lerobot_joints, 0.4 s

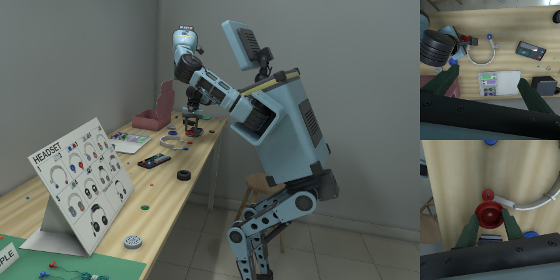R joints 110 21 -77 94 80 -98 127, 522 -67 74, 1 1 -100, 83 55 1, 43. L joints 148 14 -78 69 -71 115 -118, 522 73 379, 0 0 -100, 0 100 0, 110. Torso joints 344. Base. Camera -296 1514 586, 38 -87 -30, -90 -43 10
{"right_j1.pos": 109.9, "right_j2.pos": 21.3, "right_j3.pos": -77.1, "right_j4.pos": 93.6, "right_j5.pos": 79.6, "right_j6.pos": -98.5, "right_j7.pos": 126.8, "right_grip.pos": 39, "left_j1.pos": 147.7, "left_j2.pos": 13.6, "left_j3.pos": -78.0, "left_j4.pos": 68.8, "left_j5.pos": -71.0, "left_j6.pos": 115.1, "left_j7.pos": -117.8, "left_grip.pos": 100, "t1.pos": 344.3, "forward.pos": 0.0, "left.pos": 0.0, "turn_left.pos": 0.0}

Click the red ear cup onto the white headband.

{"right_j1.pos": 108.2, "right_j2.pos": 19.9, "right_j3.pos": -78.0, "right_j4.pos": 93.8, "right_j5.pos": 77.9, "right_j6.pos": -97.3, "right_j7.pos": 128.2, "right_grip.pos": 30, "left_j1.pos": 147.7, "left_j2.pos": 13.7, "left_j3.pos": -78.0, "left_j4.pos": 68.8, "left_j5.pos": -71.0, "left_j6.pos": 115.1, "left_j7.pos": -117.8, "left_grip.pos": 100, "t1.pos": 344.2, "forward.pos": 0.0, "left.pos": 0.0, "turn_left.pos": 0.0}
